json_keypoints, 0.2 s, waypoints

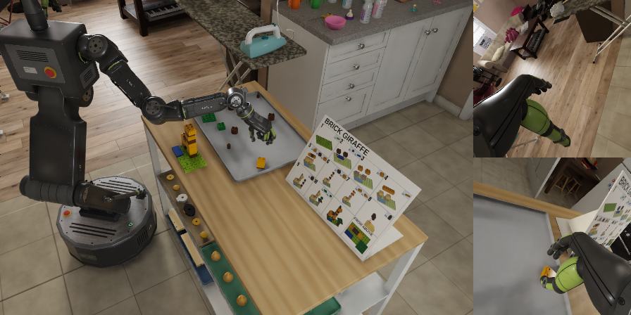R -3 -847 95, -1 1 -100, 2 -100 -1, 43, tips 15 18 125, 24 76 126, 6 76 125, -10 40 66, -21 39 60. L 443 257 336, 0 0 -100, -100 0 0, 96, tips 15 12 123, 21 -106 124, 4 -106 125, -13 -107 122, -28 -104 102. Base. Camera -1135 -978 1070, 71 14 -69, 20 -98 0
{"right": {"points": [-1.3, -847.4, 215.5, -3.5, -815.0, 95.7, -2.2, -878.2, 95.3], "thumb": [15.0, 17.9, 124.7], "index": [23.8, 76.2, 125.9], "middle": [6.1, 76.0, 125.4], "ring": [-10.0, 40.3, 66.0], "little": [-21.1, 38.8, 59.9]}, "left": {"points": [443.5, 257.5, 455.7, 385.4, 257.5, 335.8, 501.4, 257.5, 335.7], "thumb": [15.0, 12.0, 123.1], "index": [21.1, -105.6, 124.2], "middle": [4.0, -106.2, 125.3], "ring": [-12.6, -106.9, 121.5], "little": [-28.2, -104.4, 102.2]}, "base": [0.0, 0.0, 0.000]}

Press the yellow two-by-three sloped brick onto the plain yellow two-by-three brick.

{"right": {"points": [-43.4, -854.1, 191.2, -46.6, -823.3, 71.0, -41.2, -886.1, 71.3], "thumb": [15.1, 18.0, 124.8], "ring": [-10.1, 40.3, 65.9], "little": [-20.8, 38.7, 60.0]}, "left": {"points": [443.5, 258.1, 455.5, 385.4, 257.9, 335.5, 501.4, 257.9, 335.4]}, "base": [0.4, 0.6, 0.000]}
